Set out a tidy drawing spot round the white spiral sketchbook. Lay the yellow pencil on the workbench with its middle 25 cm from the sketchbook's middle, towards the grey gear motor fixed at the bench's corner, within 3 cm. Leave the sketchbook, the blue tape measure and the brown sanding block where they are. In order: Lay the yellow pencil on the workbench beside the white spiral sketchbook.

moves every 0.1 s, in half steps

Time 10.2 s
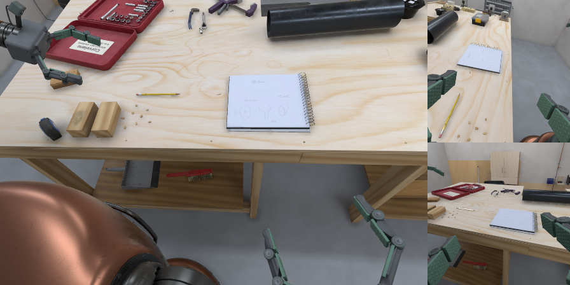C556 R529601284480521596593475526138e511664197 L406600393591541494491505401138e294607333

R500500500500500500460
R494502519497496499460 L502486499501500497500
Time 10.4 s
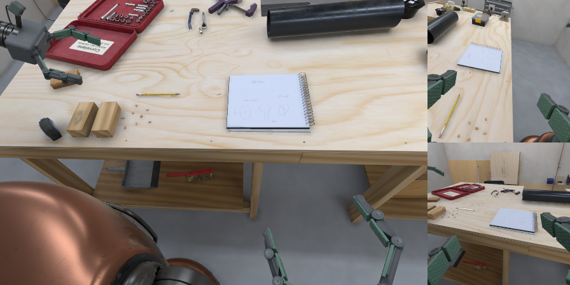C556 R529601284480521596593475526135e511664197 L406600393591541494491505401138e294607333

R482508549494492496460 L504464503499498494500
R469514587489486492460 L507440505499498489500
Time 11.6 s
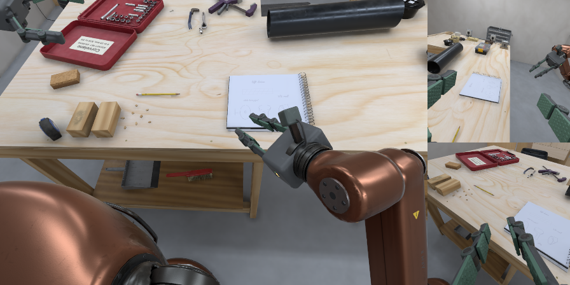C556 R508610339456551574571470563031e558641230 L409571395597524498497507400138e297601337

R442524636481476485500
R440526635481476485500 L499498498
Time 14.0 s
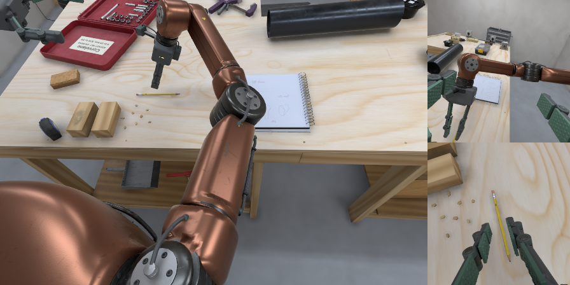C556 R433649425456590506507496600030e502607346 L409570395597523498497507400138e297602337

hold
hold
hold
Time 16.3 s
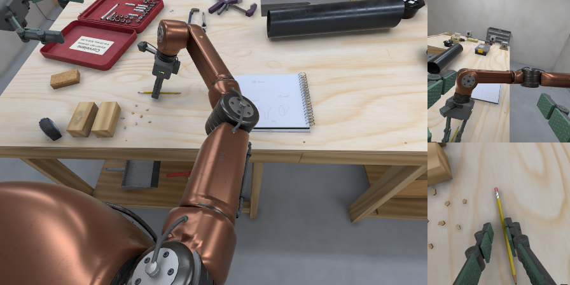C556 R429663426455589507507496600020e499614345 L409570395597523498497507400138e297602337

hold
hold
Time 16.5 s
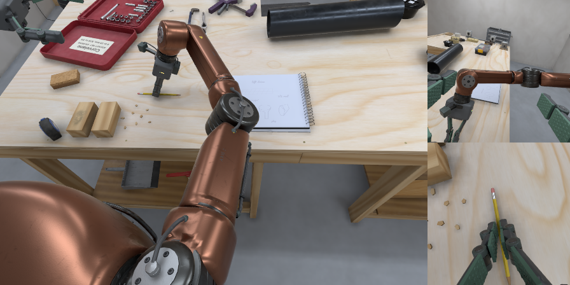C556 R429663426455589507507496600007e499614345 L409570395597523498497507400138e297602337

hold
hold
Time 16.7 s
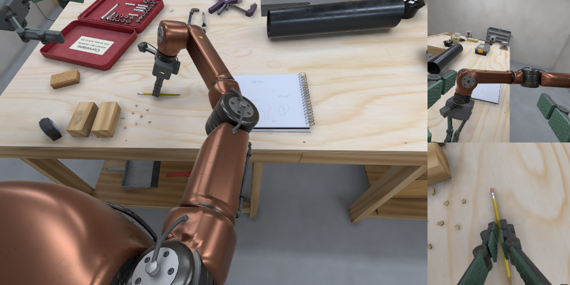C556 R428663426455589507507496600006e499614345 L409570395597523498497507400138e297602337

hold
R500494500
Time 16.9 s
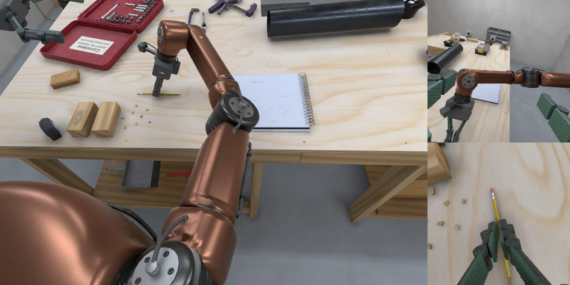C556 R428663426455589507507496600006e499614345 L409570395597523498497507400138e297602337

R502474499
R504452498
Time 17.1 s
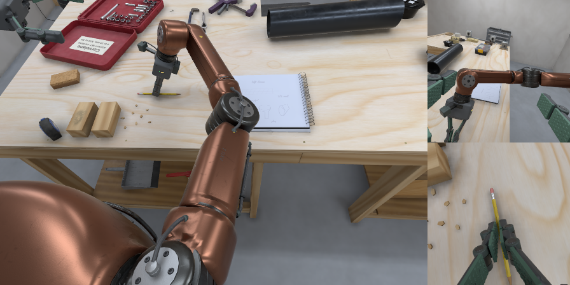C556 R429662426455589507507496600005e499614345 L409570396597523498497507400138e297602337

R514430497e513474505
R522428496e517474503
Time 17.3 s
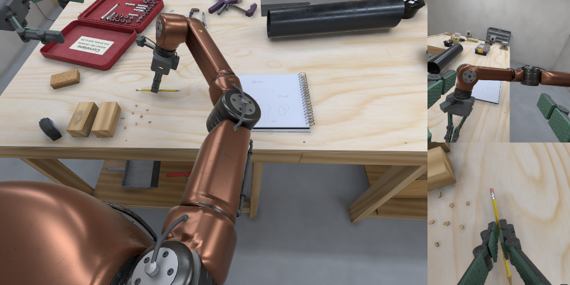C556 R429657426455589507507495600005e500612345 L409570395597523498497507400138e297602337

R521446496
hold
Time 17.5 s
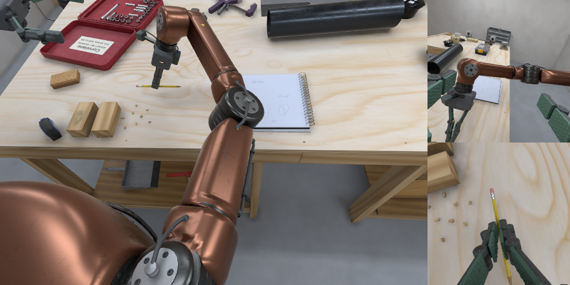C556 R431652425455589507507495600005e501610346 L409570395597523498497507400138e297602337

hold
R502496499
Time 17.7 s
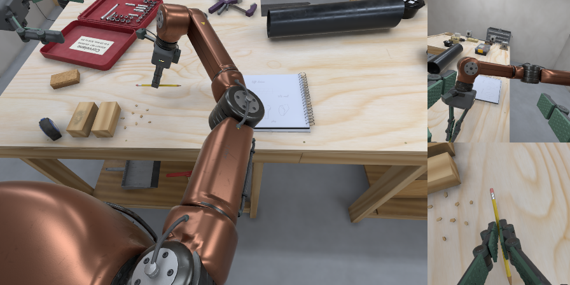C556 R431652425455589507507496600005e502609346 L409570395597523498497507400138e297602337

hold
hold
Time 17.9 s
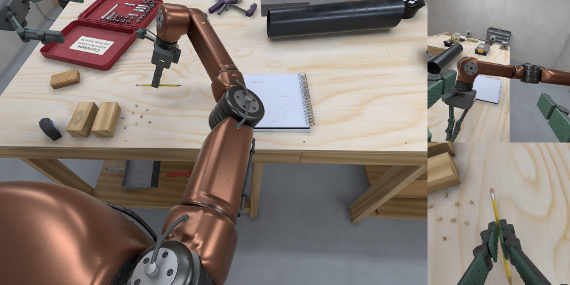C556 R432651425455589507507496600005e502609346 L409570395597523498497507400138e297602337

hold
R504496498500502500500
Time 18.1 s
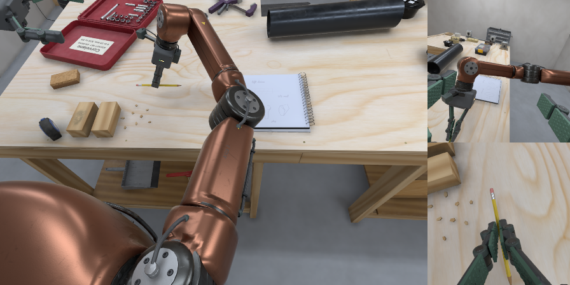C556 R432651425455589507507496600005e502609346 L409570395597523498497507400138e297602337

R530484494500508500500
R564470489500518500500
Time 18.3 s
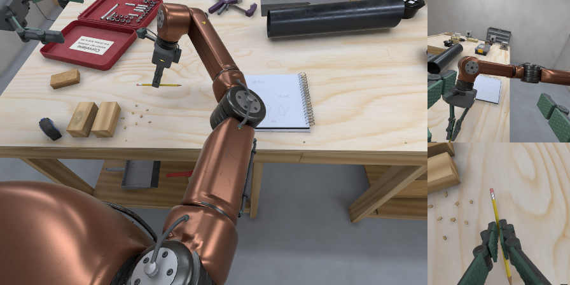C556 R433651425456589508509496599005e503609345 L409570396597523498497507400138e297602337

R601458483500528500500
R627454477498536501500
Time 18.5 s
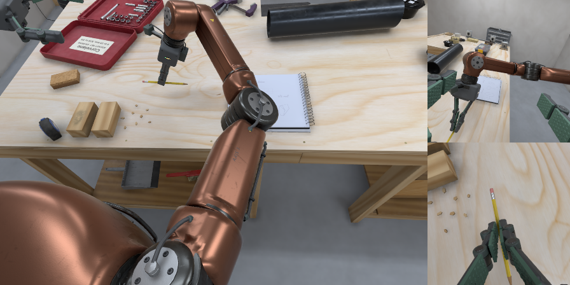C556 R441647424457589512517495598005e509609343 L409570395597523498497507400138e297602337

R641460475498542501500
R648468474498544501500
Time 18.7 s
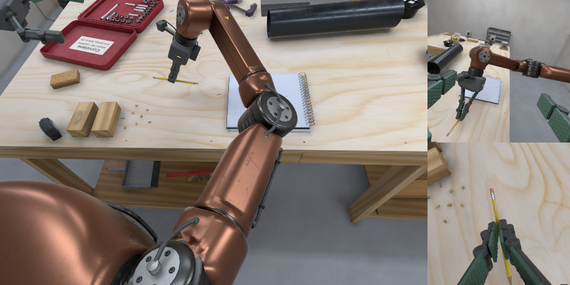C556 R452644422458589517528495596005e518609340 L409570395597523498497507400138e297602337

R651478472498546501500
R654484473498546501500e603506429
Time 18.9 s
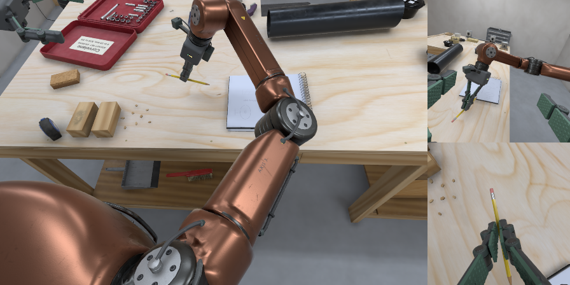C556 R463642420460589522539496592005e527609335 L409570395597523498497507400138e297602337

R654488473496544502500
R654492473496544502500
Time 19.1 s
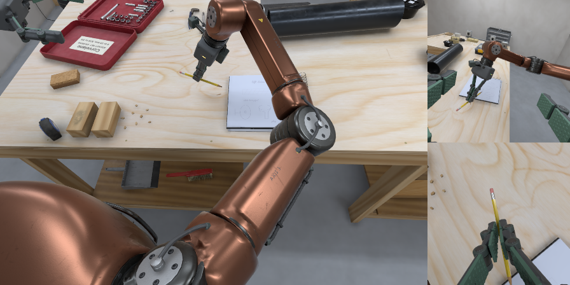C556 R475641419462589526550496586005e535610329 L409570395597523498497507400138e297602337

R652494474498544501500
R654494473498546501500
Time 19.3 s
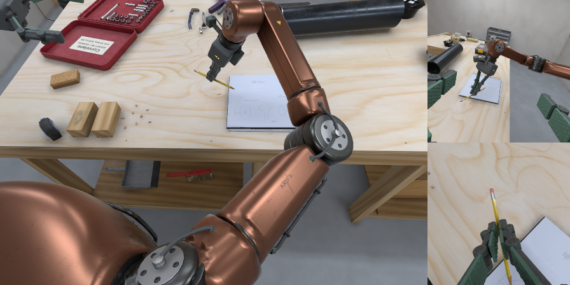C556 R487641417465589529560497580005e542609323 L409570395597523498497507400138e297602337

R654496473498546501500
R654496473498546501500
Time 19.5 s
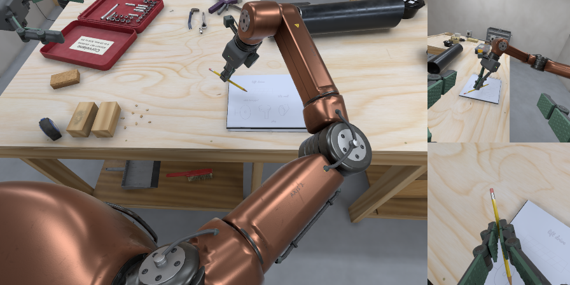C556 R499641415468589533570498572005e548609317 L409570395597523498497507400138e297602337

R654498473498546501500
R654498473498544501500
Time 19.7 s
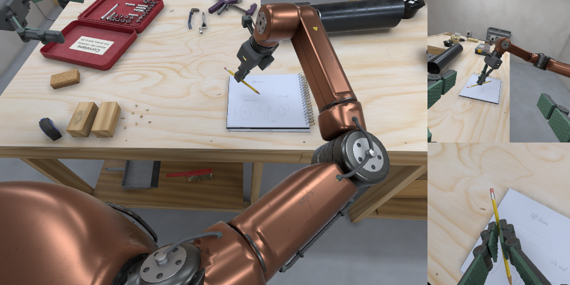C556 R511641413472589537578498563005e553607311 L409570395597523498497507400138e297602337

R654498473500544500500
R654500473500546500500e542486432
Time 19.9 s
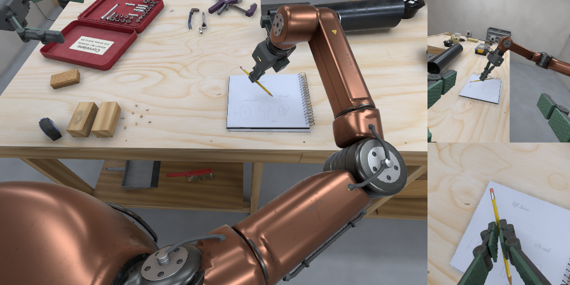C556 R523641411477589539584499553005e557606305 L409570395597523498497507400138e297602337

R654502473500546500500
R654502473498546501500
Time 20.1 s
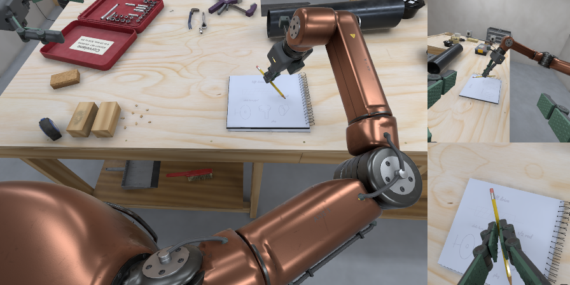C556 R534641409481589542590499543005e561605300 L409570395597523498497507400138e297602337

R656504472498546501500
R654504473498546501500
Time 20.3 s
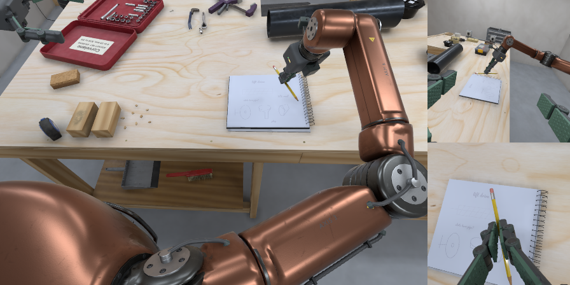C556 R546641407486589543595500531005e563604296 L409570395597523498497507400138e297602337

R654508473500546500500
R654510473500546500500
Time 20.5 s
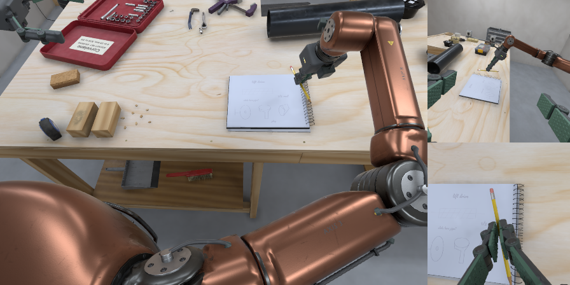C556 R558642405491589544598500520005e565602292 L409570395597523498497507400138e297602337

R653514471500544500500
R653520471497542499500
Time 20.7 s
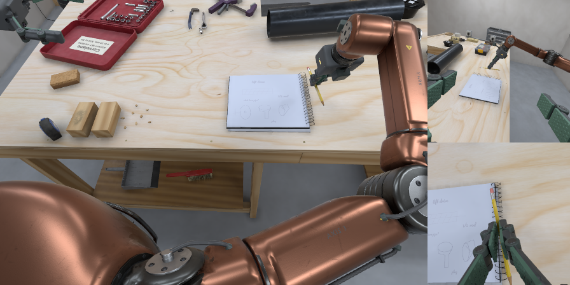C556 R570643403496589545600501508005e566601289 L409570395597523498497507400138e297602337

R647532472497536499500
R635546475499528498500
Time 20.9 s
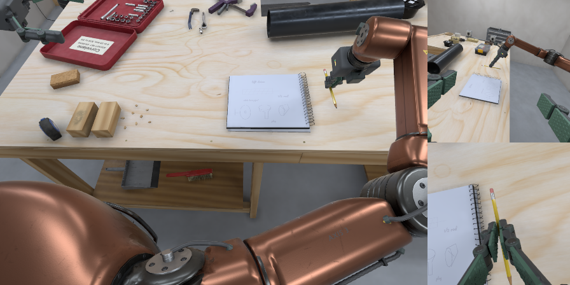C556 R581645401500590544600501498005e567600288 L409570395597523498497507400138e297602337

R607566481
R576580487
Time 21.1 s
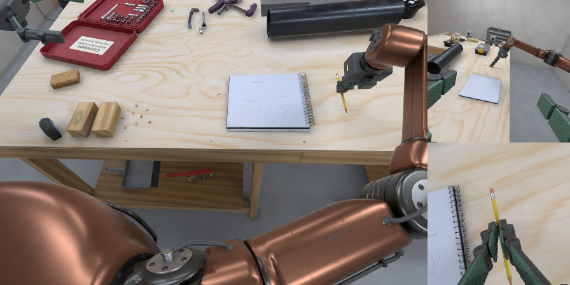C556 R590650400502589545600501494005e567601287 L409570395597523498497507400138e297602337

R541582493
R520576495
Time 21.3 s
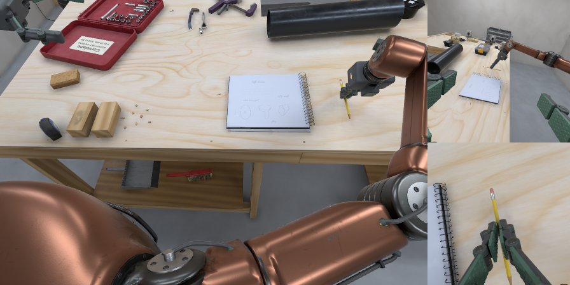C556 R594657400503589545600501493005e567604287 L410570395597523498497507400138e297602337

R505558497
R502542499
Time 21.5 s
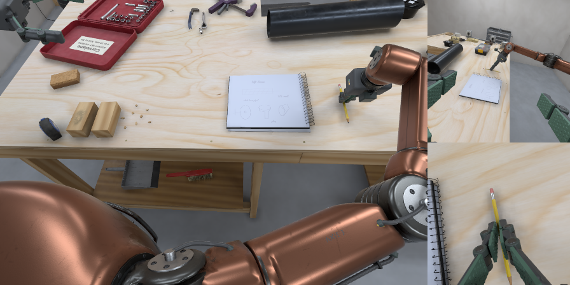C556 R594662399503589545600500493005e566606287 L409570395597523498497507400138e297602337

R500524500
hold
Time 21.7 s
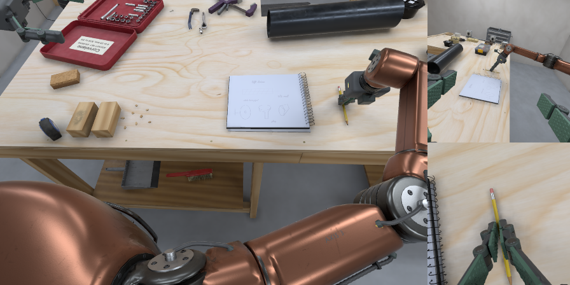C556 R594663399503589545600500493005e566607287 L409570395597523498497507400138e297602337

hold
hold
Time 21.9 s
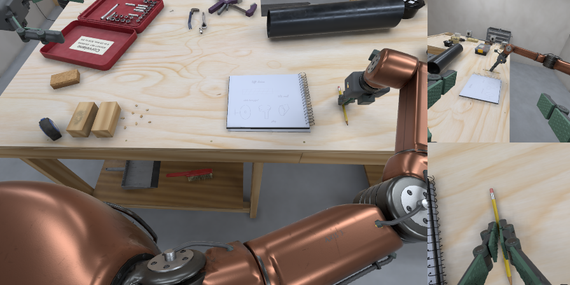C556 R594663400503589545600500493005e566608287 L409570395597523498497507400138e297602337

R497500499500500500540
hold
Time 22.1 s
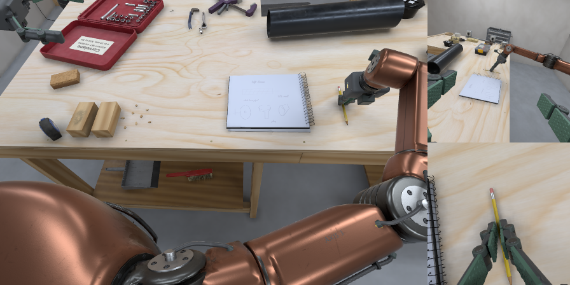C556 R594663399503589545600500493009e566608287 L409570395597523498497507400138e297602337

hold
R499496498
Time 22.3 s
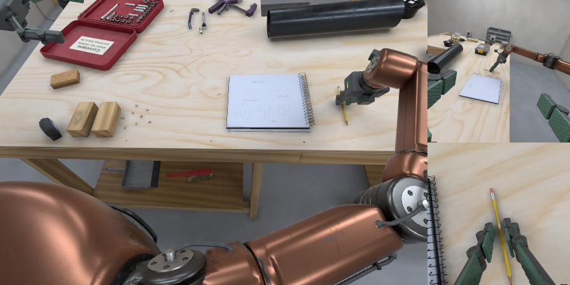C556 R594663399503589545600500493025e566607287 L409570395597523498497507400138e297602337

R499472494
R498444487500502500500
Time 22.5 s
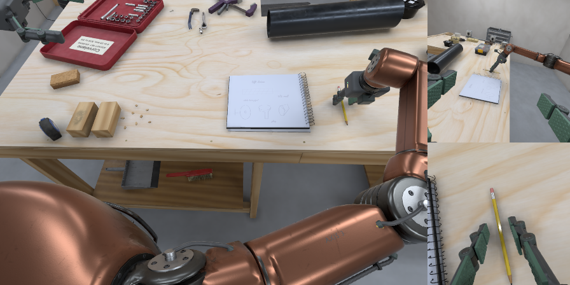C556 R594662399503589545600500493044e566607287 L410571396597523498497507400138e297602337

R491406478501508502500e514460471
R480380465503516501500
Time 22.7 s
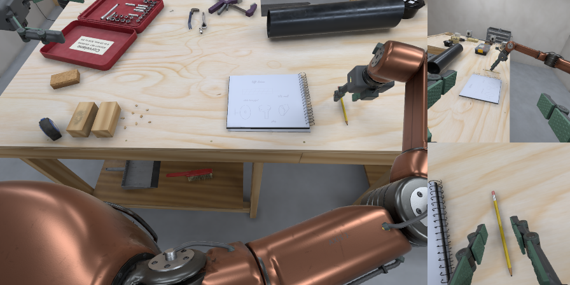C556 R593655398504589545600500491046e567604285 L409570395597523498497507400138e297602337

R465376452504524500500
R455382444504528500500
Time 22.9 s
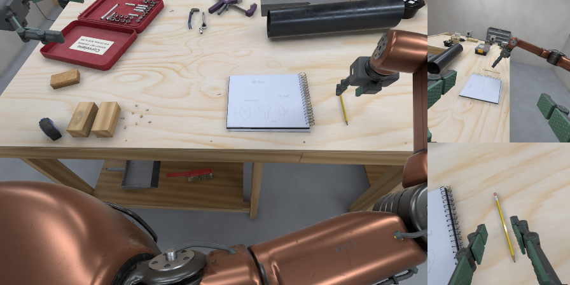C556 R592647395506589546599500487046e569600281 L409570395597523498497507400138e297602337

R450398444504526500500
R454418452503520501500
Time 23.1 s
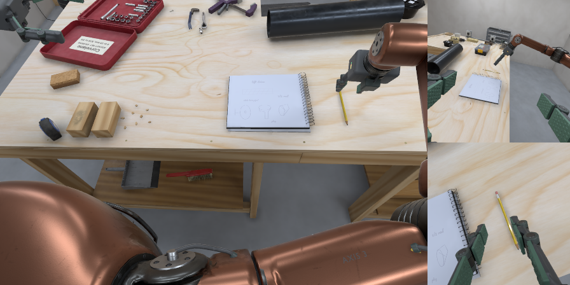C556 R587637390511588547597500477046e571594275 L409570395597523498496507400138e297602337

R466448468500512500500
hold
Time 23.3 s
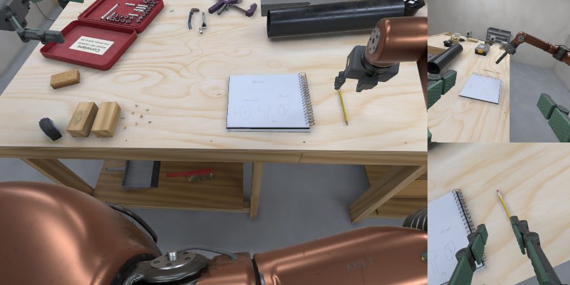C556 R584633387513588546597500474046e572589271 L409570395597523498496507400138e297602337

hold
R499496498
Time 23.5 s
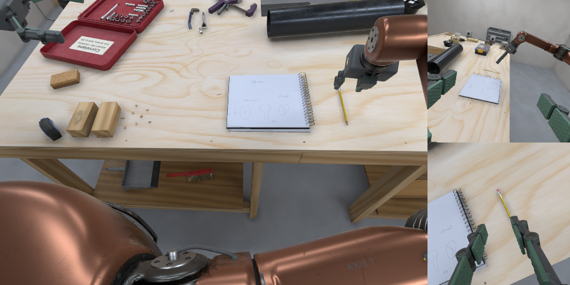C556 R584632387513588546596500474046e572588270 L409570395597523498497507400138e297602337

hold
hold
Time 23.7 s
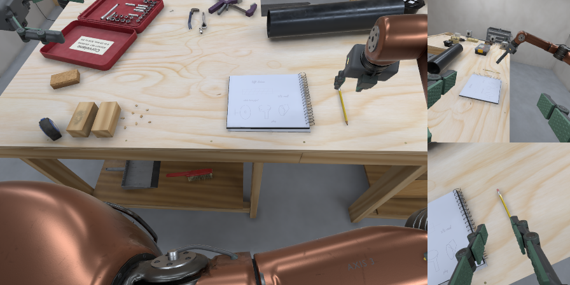C556 R584632387513588546596500474046e572588270 L409570395597523498497507400138e297602337

hold
hold
